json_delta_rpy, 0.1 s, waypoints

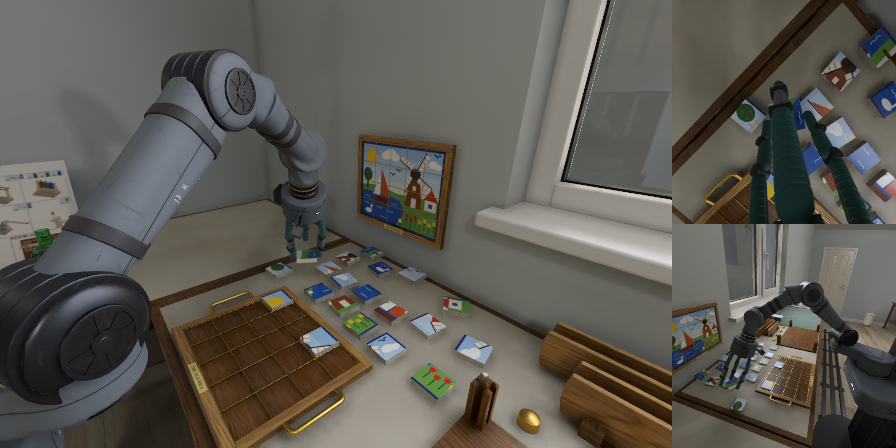R 669 190 72, 26 35 -90, 96 -15 22, 61. Base. Camera 218 -410 431, 63 68 -37, 73 -68 -1

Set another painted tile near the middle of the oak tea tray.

{"arm": {"position": {"x": -65.8, "y": -53.6, "z": -2.2}, "rotation": {"roll": -1.5, "pitch": 1.3, "yaw": -42.3}, "grip": 0.45}, "base": {"forward": 0.0, "left": 0.3, "turn_left": 0.0}}
